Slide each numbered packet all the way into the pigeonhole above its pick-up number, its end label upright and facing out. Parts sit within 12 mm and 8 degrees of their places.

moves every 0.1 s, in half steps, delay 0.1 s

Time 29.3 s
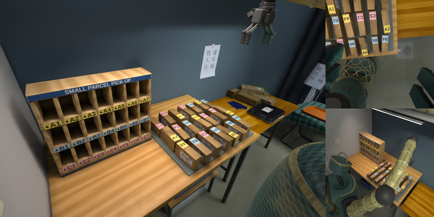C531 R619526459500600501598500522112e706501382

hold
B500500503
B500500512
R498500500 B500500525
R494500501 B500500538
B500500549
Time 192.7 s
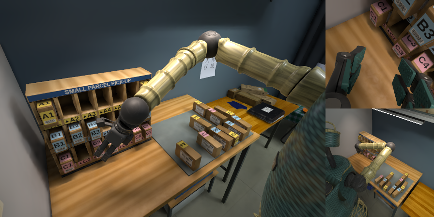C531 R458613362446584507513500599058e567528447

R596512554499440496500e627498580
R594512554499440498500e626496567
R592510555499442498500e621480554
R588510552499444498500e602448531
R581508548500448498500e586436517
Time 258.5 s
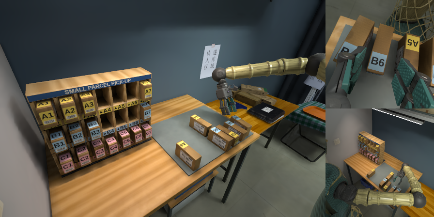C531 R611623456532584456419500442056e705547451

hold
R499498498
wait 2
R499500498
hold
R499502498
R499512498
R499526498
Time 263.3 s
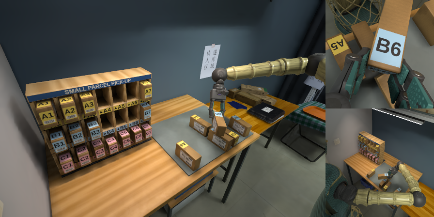C531 R578619433486585449404500527042e704547451

R425486445502560500500
R425486445500560500500
R424486447500558502500
R424488447500558502500
R424488447502558500500e461480509
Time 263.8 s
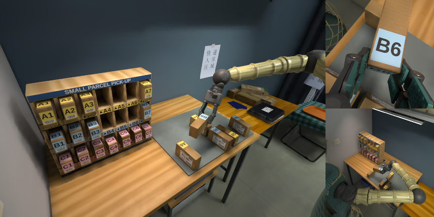C531 R560616420464585462428500570042e698543452

R430488448502554500500e453478509
R434488451500552502500e444476509
R435488453500550502500e432470508
R437488454500548500500e422468508
R437490454500548500500e416480506
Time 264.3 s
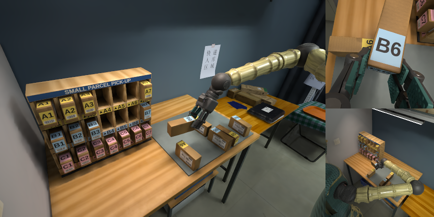C531 R542613407451586484469500595042e681535455

R436490451501552502500e404488504
R434490451501554502500e393490501
R432488449501554502500e380488496
R429490446500556502500e362486485
R427492445501558502500e355490479
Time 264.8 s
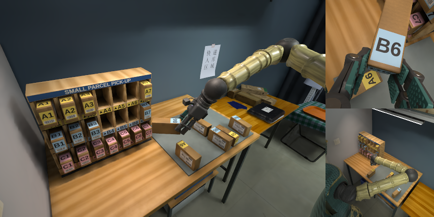C531 R523610393450585513524500597042e651532454

R427490445501558502500
R429490446501556502500
R431490446501558502500
R433490447503556503500e360494441
R436492450503552503500e373500438
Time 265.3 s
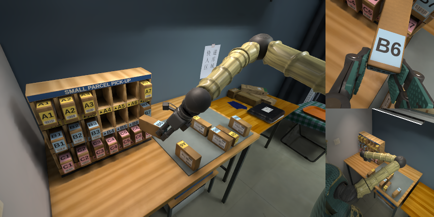C531 R506608380460584536567500575042e611528442

R450494459501542502500e400500445
R465494473502528500500e435500462
R485496486e471500483
R497500495500504502500
hold
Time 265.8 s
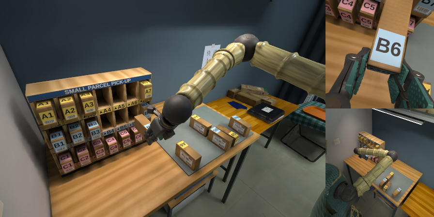C531 R498607374468584544582500557042e596529433

hold
hold
hold
hold
R501500502
hold
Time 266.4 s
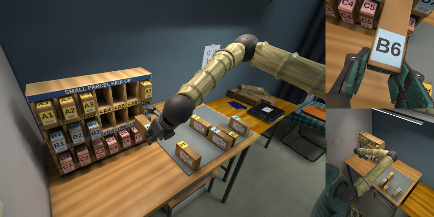C531 R498607374468584544582500557042e596529433

hold
R498498501502500500500
R488498516
R476498529
R467500541e507506506
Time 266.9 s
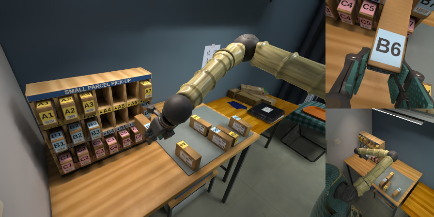C531 R496607376469584545582500557042e596528433

R463500549e508510508
R465500551500500500500e510506509
R464498553e507504506
R463498553e503504503
R463498553e503504503
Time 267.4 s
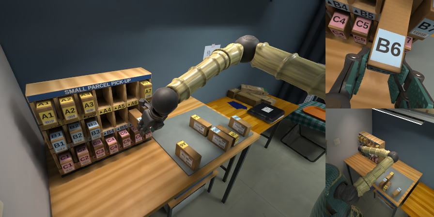C531 R487607390469584544582500557042e598530435

R463500551e501508502
R465500551e500510502
R469502544
R473504535
R485504519
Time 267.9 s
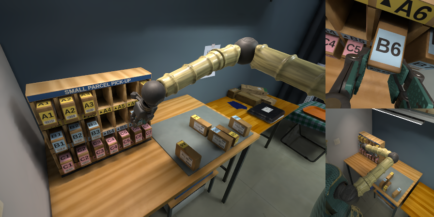C531 R477608404469584545582500557042e597532435

hold
R500500500
hold
R500500500500500500510
R500500500500500500506
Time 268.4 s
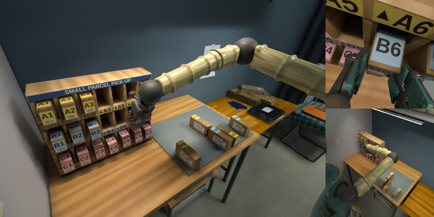C531 R476608405469584545582500557044e597532435

hold
hold
R503500497
R513498481
R525498463e505500503
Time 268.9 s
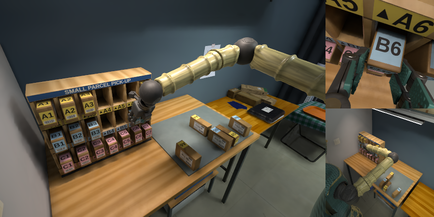C531 R477609403469584545582500557048e597532435

R538498445e505500503
R545500441500498500500e504494501
R549500458500488500500e525494514
R557502487498474500511
R572504515499460498500
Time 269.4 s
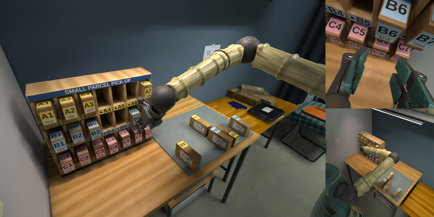C531 R489609393464584542576500565050e604531438

R588506536499448498500e629500560
R592506545498442500500e652510561
R593506547498440500500e662514554
R593506549499442498500e664512544
R591508551499442498500e659514530
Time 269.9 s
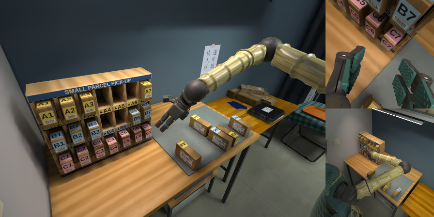C531 R514611404450584519534500594059e643533453

R588506552499442498500e652508518
R587508550499444498500e633482503
R581506548498448500500e613460492
R576504545498452500500e601478492
R572504544500454498500e594508494
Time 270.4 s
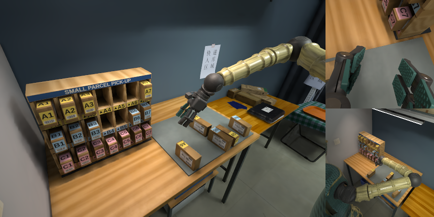C531 R536612417447585492484500599059e677530454

R571506546500454498500e586528494
R573508547500452498500e580538493
R575506547500450498500e574538491
R579508548500448498500
R585508549500446498500
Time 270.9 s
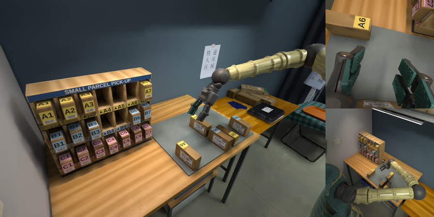C531 R559615431458585468438499579059e699539452

R588508552500444498500
R592510555500442498500
R592512553499442498500
R594514552499442498500
R593514551499442498500e520516495
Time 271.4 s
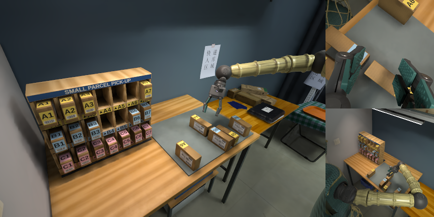C531 R582617444478585452409499542059e710544449

R594514554500442498500
R594514554500442498500
R592512553499442498500
R592512553499444498500
R585512549500448498500
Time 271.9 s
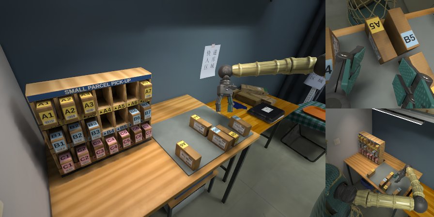C531 R609621460506584447401498485059e715546447

R574510543501454496500
R560508533501462496500
R549506528501470496500
R538504522501476496500
R529502517500480498500e498508501
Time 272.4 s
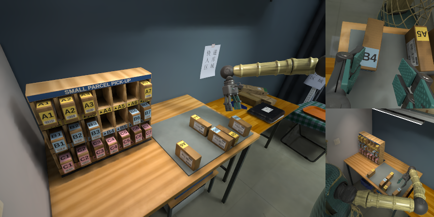C531 R623623467522584450409499459059e717547446

R516500510500488498500
hold
hold
hold
hold
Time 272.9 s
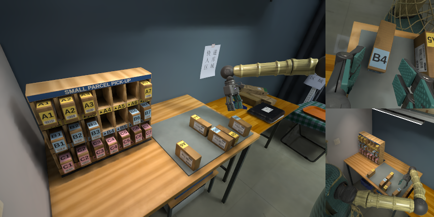C531 R625624469525584452411500454059e717548446

hold
R499498498
hold
hold
R499516498
R499534498
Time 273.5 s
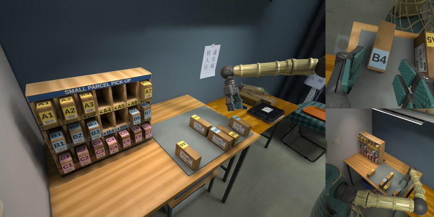C531 R625625468525584452411500454059e716548446

R498548500
R498556500
R499560498
R500560498
R500552498
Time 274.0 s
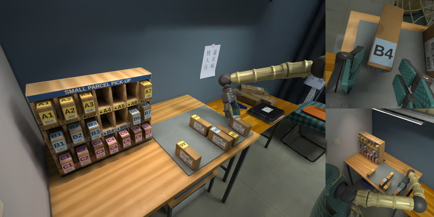C531 R625640468525584452411500454059e712549448

R500544498
R498524500
hold
hold
R500498498500500500479
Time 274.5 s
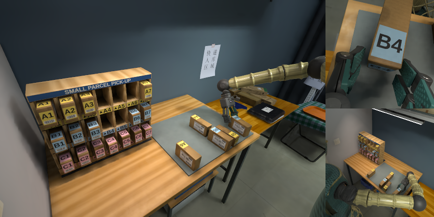C531 R625646469525584452411500454059e710550449

R500498498
hold
hold
hold
hold
R499476498
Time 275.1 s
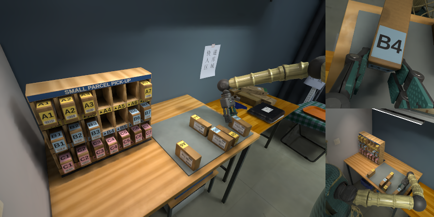C531 R625646468525584452411500454042e710550449

R495452497500502500500e518500494
R483436486500512500500e516496494
R468430472500522500500e514492495
R447430456498532500500
R433436445498540500500
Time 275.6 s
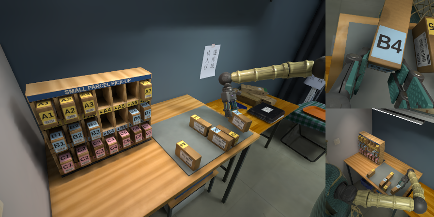C531 R616629462515584448404500471042e715548447

R426446439498544500500
R422450438498546500500
R420456438498546500500
R419462437498546501500
R417466435500548502500
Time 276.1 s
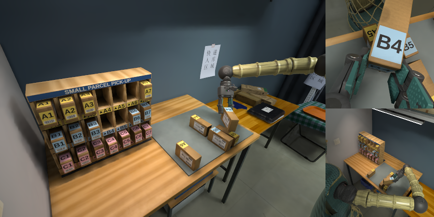C531 R597618447495584446400500509042e714545447

R418468433500550500500e493498502
R417470435500548500500
R415474436500548502500
R413478436501550502500
R413484434502550500500
